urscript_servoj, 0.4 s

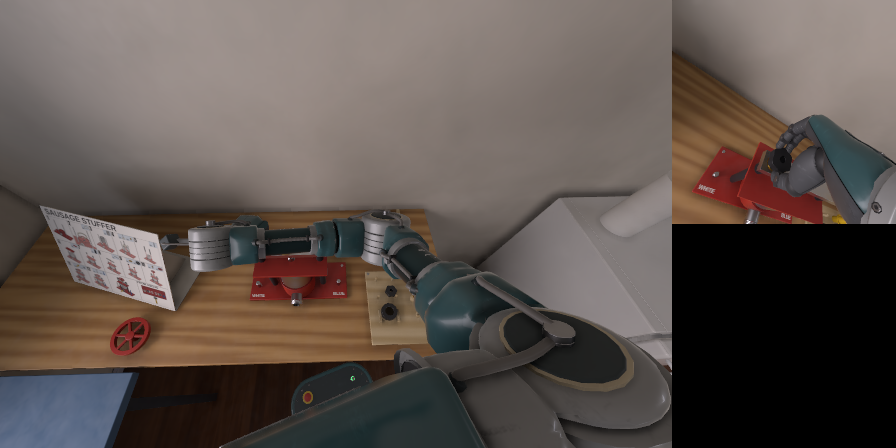R joints 50 9 -76 101 12 -110 94, 487 78 280, 3 -3 -100, 92 -39 3, 31, tips 13 22 124, 24 66 125, 6 68 125, -10 43 56, -22 42 51. Torso joints 899. Base. Camera 121 -25 838, 53 -19 -83, -33 -94 0
servoj([0.8792, 0.1605, -1.3283, 1.7707, 0.2140, -1.9216, 1.6455])
rq_move(174)
set_thumb([0.013, 0.022, 0.124])
set_index([0.024, 0.066, 0.125])
set_middle([0.006, 0.068, 0.125])
set_ring([-0.010, 0.043, 0.056])
set_little([-0.022, 0.042, 0.051])
set_torso([0.899])
set_base([0.000, 0.000, 0.0000])

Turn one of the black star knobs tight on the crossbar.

servoj([0.8786, 0.1578, -1.3309, 1.7685, 0.2116, -1.9226, 1.6486])
rq_move(141)
set_thumb([0.014, 0.014, 0.124])
set_index([0.024, 0.077, 0.125])
set_middle([0.006, 0.077, 0.125])
set_ring([-0.010, 0.042, 0.058])
set_little([-0.021, 0.041, 0.052])
set_base([0.000, 0.000, 0.0001])
